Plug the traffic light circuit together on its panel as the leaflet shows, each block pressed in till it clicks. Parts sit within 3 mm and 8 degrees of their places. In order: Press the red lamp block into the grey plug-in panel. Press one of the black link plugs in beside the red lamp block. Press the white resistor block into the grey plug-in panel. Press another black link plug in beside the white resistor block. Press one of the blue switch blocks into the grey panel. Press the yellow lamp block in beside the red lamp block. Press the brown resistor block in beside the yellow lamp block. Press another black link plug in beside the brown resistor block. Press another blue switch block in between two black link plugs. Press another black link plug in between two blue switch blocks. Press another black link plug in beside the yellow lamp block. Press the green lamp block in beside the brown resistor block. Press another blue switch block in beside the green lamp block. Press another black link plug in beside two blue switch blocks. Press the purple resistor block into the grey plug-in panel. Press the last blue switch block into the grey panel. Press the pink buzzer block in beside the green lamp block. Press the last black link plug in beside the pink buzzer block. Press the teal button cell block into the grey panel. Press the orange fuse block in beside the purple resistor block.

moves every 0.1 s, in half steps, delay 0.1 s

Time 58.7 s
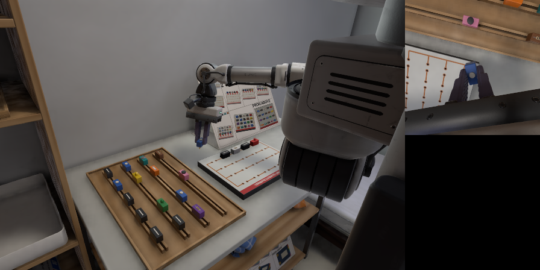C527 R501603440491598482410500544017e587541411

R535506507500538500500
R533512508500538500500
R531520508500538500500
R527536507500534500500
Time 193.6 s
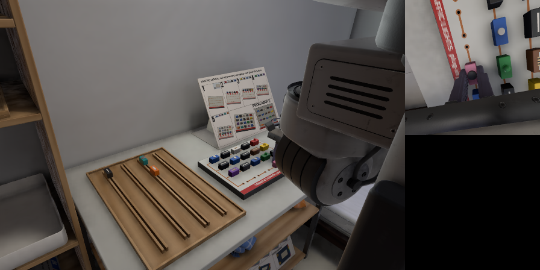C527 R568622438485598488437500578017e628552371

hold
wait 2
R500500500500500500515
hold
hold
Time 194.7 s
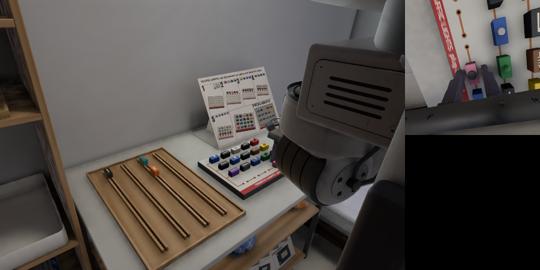C527 R568622438485598488437500578032e628552371

R490450501
R472436497500498500500
R448438493500490500500
R420458489498480501500
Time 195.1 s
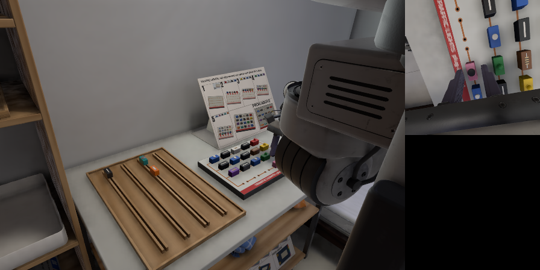C527 R566613438485598488437500578032e628548372

R399480486498472501500
R390490484500466500500
R390494484500462500500
R390494484500460500500
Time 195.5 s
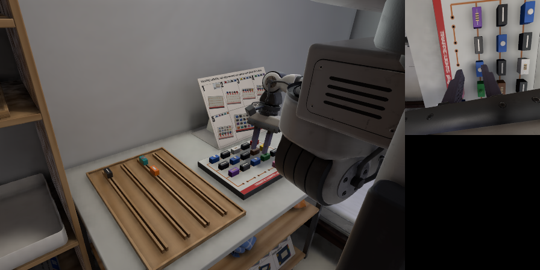C527 R547607435487598485424500565032e621545383

R390494484501460502500
R390494484501462502500
R392496484500462500500
R390496484500462500500
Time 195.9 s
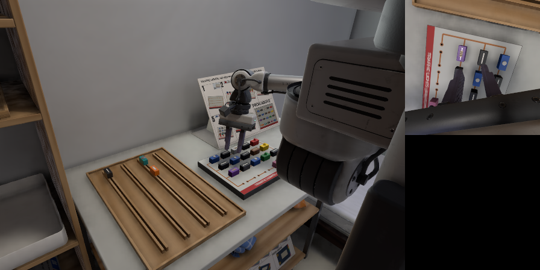C527 R524606432492598482409500541032e608544398

R391498486500460500500
R391500486501460502500
R392502486501462502500
R392502484500462500500
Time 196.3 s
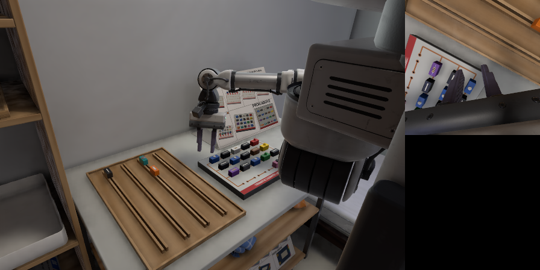C527 R502605429497598480401500514032e589545411

R390504484500462500500
R391506486500462500500
R392506486501462502500
R392508486501460502500
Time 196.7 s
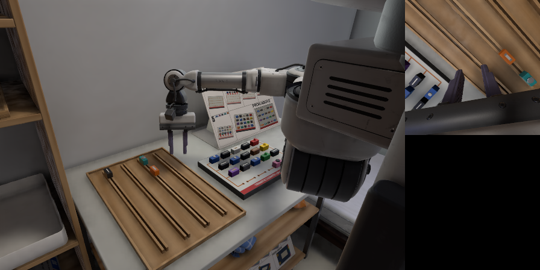C527 R479606426503598480401500487032e566546419

R392510486500460500500
R391510488502462499500
R391510488502462501500
R391510486501462502500
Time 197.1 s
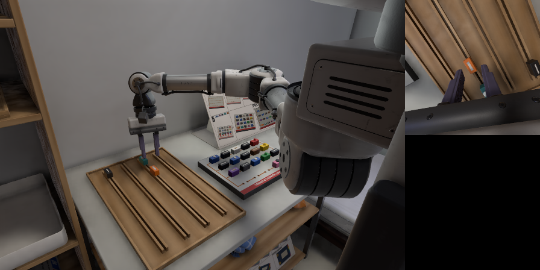C527 R457608423509598481409500460032e542547421

R391512486500466500500
R389516487502476499500
R401522487502484501500
R433530491
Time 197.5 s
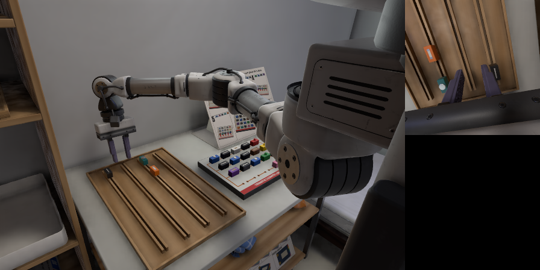C527 R434610420513598484420500439032e516549416

R464532497
R486520502
hold
hold
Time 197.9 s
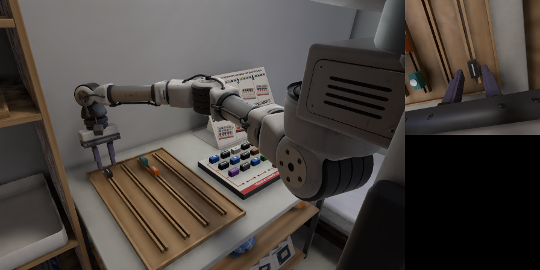C527 R424615419513598484423500437032e506552411

hold
hold
R500514500500498500500
R500528500
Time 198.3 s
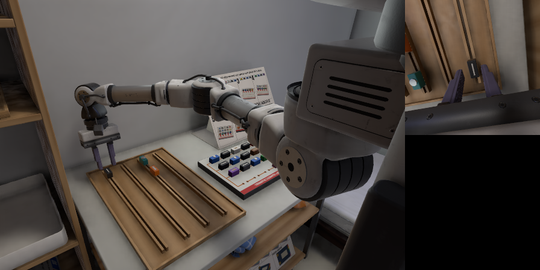C527 R424615419512598485422500437032e506552411

R499534498
R500526500
R500518500
R500512500
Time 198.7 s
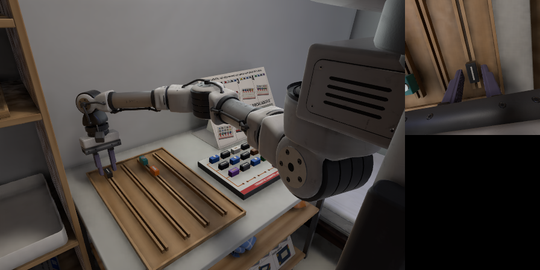C527 R424621419512598485423500436032e506555411

hold
hold
R500498500500498500468
hold
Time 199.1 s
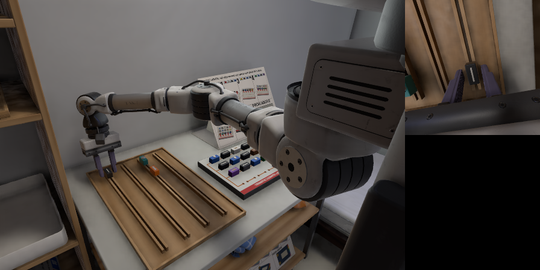C527 R424622419512598485423500436032e506556411

R500500500500500500500
hold
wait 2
R500496500
R500478500
